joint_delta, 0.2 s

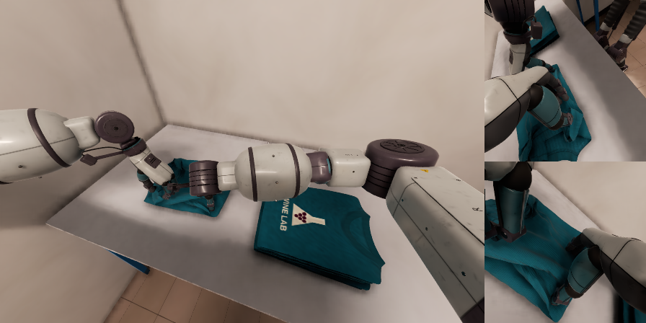R joints 107 14 -98 114 37 -89 96, 599 181 26, 1 0 -100, 99 13 1, 116, tips 22 -8 152, 30 128 154, 6 128 155. L joints 109 79 -87 120 101 -72 -55, 531 358 89, 1 27 -96, 5 96 27, 34, tips 21 -31 153, 29 -85 154, 6 -85 154. Torso joints 405. Base. Head 9 43. Camera 228 12 561, 72 11 -68, 15 -99 0

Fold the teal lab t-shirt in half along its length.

R498500497500493501503498t500501500i500500500m500499500 L501496499497489491505518t500511500i500489500m500489500 B500500500 E500500
